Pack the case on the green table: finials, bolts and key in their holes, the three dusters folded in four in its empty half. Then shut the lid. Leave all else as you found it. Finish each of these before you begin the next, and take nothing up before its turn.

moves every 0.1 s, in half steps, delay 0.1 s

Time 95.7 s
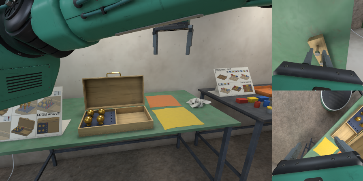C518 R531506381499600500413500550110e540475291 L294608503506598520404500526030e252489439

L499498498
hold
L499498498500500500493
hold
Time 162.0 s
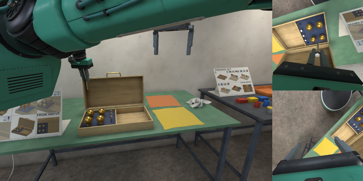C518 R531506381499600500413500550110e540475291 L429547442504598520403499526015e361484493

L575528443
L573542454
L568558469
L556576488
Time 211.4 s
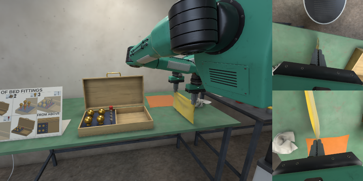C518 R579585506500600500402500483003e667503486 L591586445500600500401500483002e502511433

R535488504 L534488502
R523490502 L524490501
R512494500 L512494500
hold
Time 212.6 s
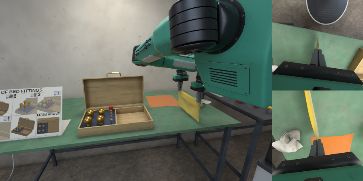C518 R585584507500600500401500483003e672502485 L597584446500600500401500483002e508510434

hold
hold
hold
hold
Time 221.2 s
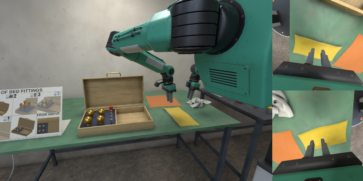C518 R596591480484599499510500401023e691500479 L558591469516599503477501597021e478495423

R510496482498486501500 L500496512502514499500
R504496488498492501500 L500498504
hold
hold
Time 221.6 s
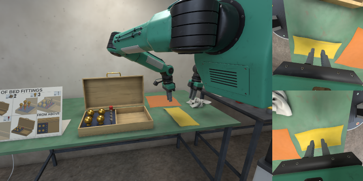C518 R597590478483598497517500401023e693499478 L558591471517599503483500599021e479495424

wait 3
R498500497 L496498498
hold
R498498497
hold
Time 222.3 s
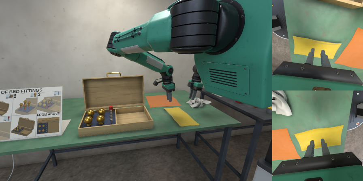C518 R597591478483598497517500401023e693499478 L558591471517599503483500599021e479495424

hold
R497508495502500499523 L503508498500500500523
R494520494501500497500 L506520498
R490536495501500497500 L511536498499500503500e526518515
R487546494501500497500 L516544499500500504500
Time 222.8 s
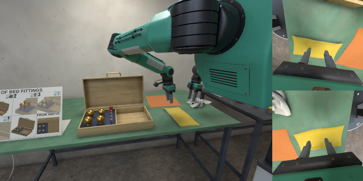C518 R596595478484599497517500401046e690501479 L559595471516599502483500599044e481497425

R487554491501500494500e461524513 L520552502500500504500
R486558492501500494500 L522558501499500506500
R484560494501500494500 L520562502499500506500
R486560492502500496500 L520560502500500504500
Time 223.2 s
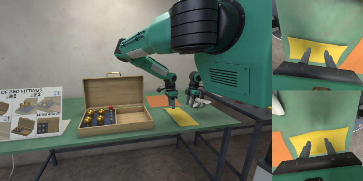C518 R593607477488599498517500401046e682508481 L564607472512599502483501599044e489505428

R487556491502500496500 L517556501500500504500
R491550494 L513550499
R495538496501500497500 L506540498e524526504
R498528497 L502528499
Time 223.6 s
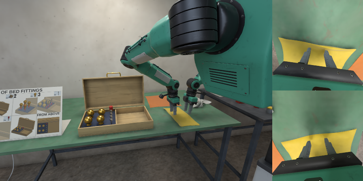C518 R591618476490599498517500401046e677514482 L567618472510599501483500599044e495512429

R498514497 L501514497
hold
hold
hold
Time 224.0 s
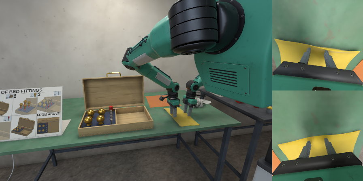C518 R591620476490599498517500401046e676515481 L567620472510599502483500599044e496513430

R499500498 L497500499
R499504498 L497504499
R499506498 L499508498
R501508497 L501510497
R501508497 L501508497
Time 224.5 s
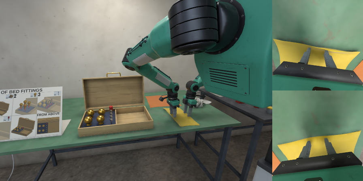C518 R591621476490599498517500401046e676516481 L567621472510599502483500599044e496514429

L498508497
R499502498
hold
hold
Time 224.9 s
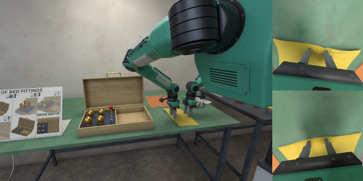C518 R591622476490599498517500401046e675517481 L567623472510599502483500599044e497515429

L499502498
hold
L499502498
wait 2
R499502498501500502490 L499502498500500500490
R499502498501500502490e497498502 L499502498500500500490
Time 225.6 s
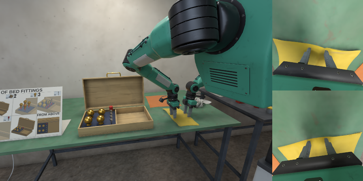C518 R591622476490599498517500401044e676517481 L567623472510599502483500599035e497515429

R501502497500500500490 L499502498500500500490
R501502497502500499490 L501502497500500500490
R499502498502500499490 L500502496500500500490
R499502498500500500490 L500502496500500500490
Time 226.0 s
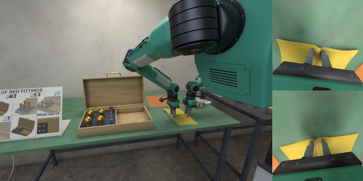C518 R591622476490599498517500401024e675516482 L567623472510599502483500599015e497516429

R500502500500500500490 L498502497500500500492
R500502500501500502492 L499502498500500500492
R500502500503500501493 L499504498500500500495
L499504498500500500495
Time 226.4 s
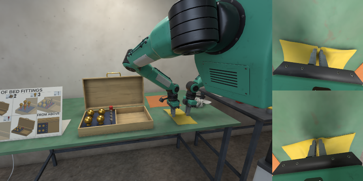C518 R591622476489599498517500401009e675516481 L567623472510599502483500599003e497516429

L498504497
hold
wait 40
R501498497 L498496497
R501490497 L498488497
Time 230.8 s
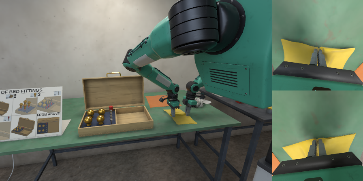C518 R591621476489599499517500401008e675516481 L567622472510599502483500599003e497515429

R501478497 L499478498
R501468497 L498468497
R501462497 L498460497
R501460497499500498495 L499456498e493470504
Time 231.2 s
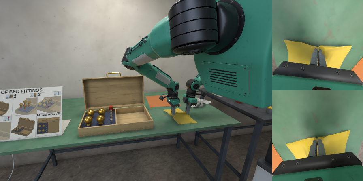C518 R591616476489599499517501401006e677513482 L567617472510599502483500599003e495512429

R500460500 L501458497
R501464497 L499464498
R500472496500500500500 L498472497
R499478498 L498478497
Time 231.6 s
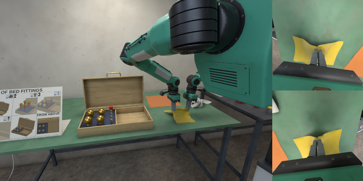C518 R591609476490599498517500401004e679509482 L567610472510599502483500599003e493506430

hold
hold
hold
R501498497 L499498498
hold
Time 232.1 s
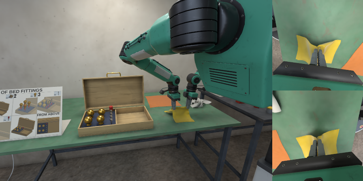C518 R591607476490599498517500401004e679509482 L567608472510599501483500599003e493506430

R501494497 L498494497
R501486497 L498484497
R498472497e500482504 L498472497
R498456497e503472505 L498458497
R498444497 L499444498
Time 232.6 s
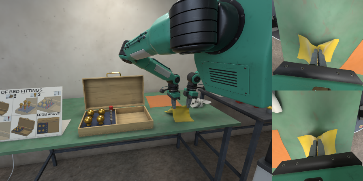C518 R591604476489599498517500401004e680505483 L567605472510599502483500599003e492503430

R499436498 L501434497e491456501
R500432496 L500430496
R498428497 L498428497
R491430496 L492430495
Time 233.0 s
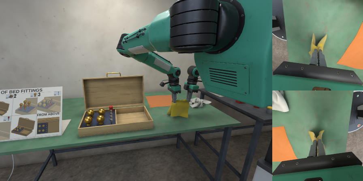C518 R591591476490599498517500401004e683498482 L567591472510599502483500599003e489493430

R482432497500500500500 L482432497501500502500
R470438498e494486506 L471436495503500501500e472458485
R458448493502500499500e462476515 L456444494e463464479
R445456492e446472520 L446456494e457472473
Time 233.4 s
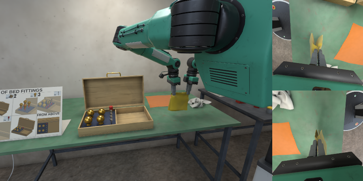C518 R587577476489599499517500401004e680494484 L563578472510599503483499598003e483485426

R435468494504500500500e435480520 L436470493503500501500e451480467
R432480493e437496516 L431480492e453486466
R430488494504502502500e430500513 L429488493503500501500e454490465
R430492494504502502500 L429492493503500501500e452492462
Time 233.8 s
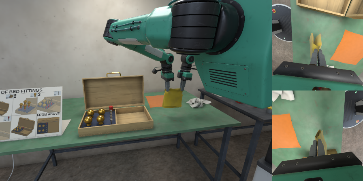C518 R574572475490599501517502402004e667491487 L550572471510599505483497598003e473481419

R430494494 L429494493503500501500e454494461
R429494493503500501500 L428494491503500501500
R431496492504500500500 L428494491504500502500
R431496492 L429494493
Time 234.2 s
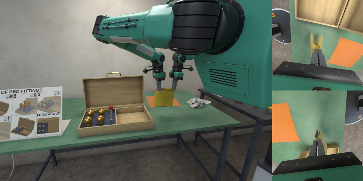C518 R559571474489599503517505401004e652491489 L535571470510599507483495598003e463480410

R432494493503500501500 L429494493503500501500
R433494495504500502500 L429494493503498501500e464498459
R433496495506500501500 L429494493504498502500e467496459
R432496493 L432494493e471496462
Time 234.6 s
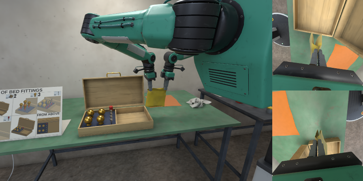C518 R544570472489599505516507402004e638492488 L520570469509599509482493598003e455479401

R433496495504502500500 L430496494503500501500e469504458
R432498498506502501500 L429498495504500502500e473502460
R431500499506500501500 L430500497506500501500e476502463
R433504499506500501500 L432502498506500501500
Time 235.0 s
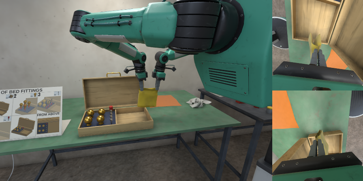C518 R530570472489599508516510402004e624493486 L505570468508599512482490598003e449479392

R434504504507500503500e435504480 L432502501506500501500
R435508506508500502500 L431506503507498503500
R436512507508502502500 L432512505507498503500
R439516508508502502500 L435514506508500502500
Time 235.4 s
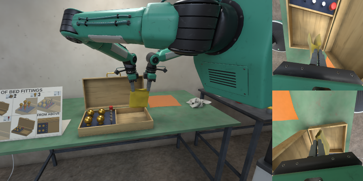C518 R515571472488598512516514402004e610494481 L491572469508598516481486597003e445481385

R444514512508500502500 L440512507508500502500
R451512509508500502500 L448510507507500503500
R465508508 L460508504505498504500
R477506505506500501500 L473504503504498502500
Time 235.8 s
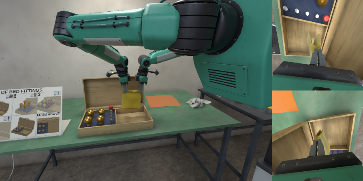C518 R503575474487598517515519403004e600497476 L479575471507598521482481596003e442483380

L488500500
hold
hold
hold
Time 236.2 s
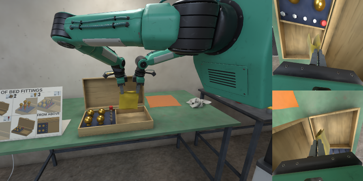C518 R500575474486597518515521403004e598498475 L476575471506597522481479596003e442484379

hold
hold
hold
hold
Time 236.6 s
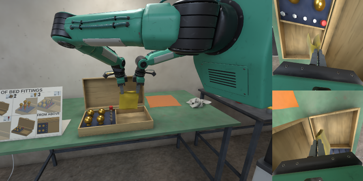C518 R500575474486597518515521403004e598498475 L476575471506597522481479596003e442484379

hold
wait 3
R507500503 L504498500
R509504506502502499500 L505502504503500501500e505498511
R512510511 L507508507
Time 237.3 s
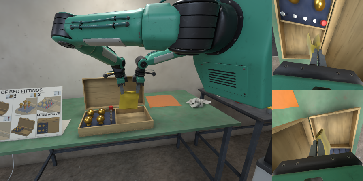C518 R500576474486597519515521403004e598498475 L476576471506597523481479596003e442484380

R513516518504500500500 L509514514504500502500
R517522523507500500500 L511520517504500502500
R518528524507502500500 L511524521506500501500
R517530527507502500500 L509528522507500500500
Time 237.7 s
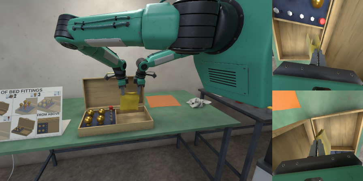C518 R502580478486597522514524404004e599500475 L478580475506597525481476595003e443486383

R513532527507502500500e501514497 L505532523507498503500
R509534525507500500500e497514495 L502532522507498503500
R508538521507500500500 L501534516507498503500
R509538514507502500500 L501534509507500503500
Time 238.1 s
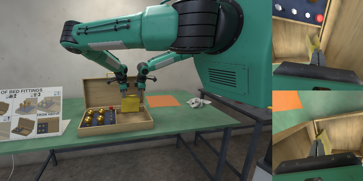C518 R502587483485595526514528405004e599503474 L478587479505595530481472594003e445490387

R510534496 L502532492506500501500
R512526481504500500500 L505526478506498501500
R513522468504500500500 L506520465e493508485
R515520464507500500500 L507516462504500502500e492504484
